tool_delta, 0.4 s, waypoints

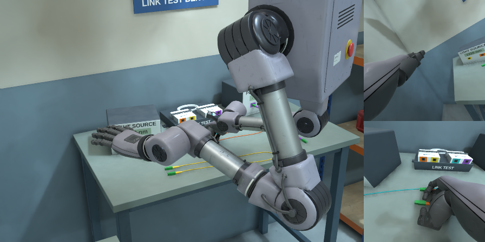R 53 792 1549, -48 86 -15, -14 9 99, 9, tips 16 29 108, 22 63 110, 5 43 75, -11 40 66, -27 38 60. L -170 563 1039, -34 85 41, 67 52 -52, 29, tips 56 -104 74, 30 -143 97, 5 -153 102, -20 -145 97, -44 -122 85. Base. Camera 789, -1 40 92, 100 3 0

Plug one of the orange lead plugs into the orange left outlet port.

R500503501500500500496t500504499i500497499m500500498r500500499l500500499 L500500500500500500499t499500500i500500500m500500500r500500500 B500500500
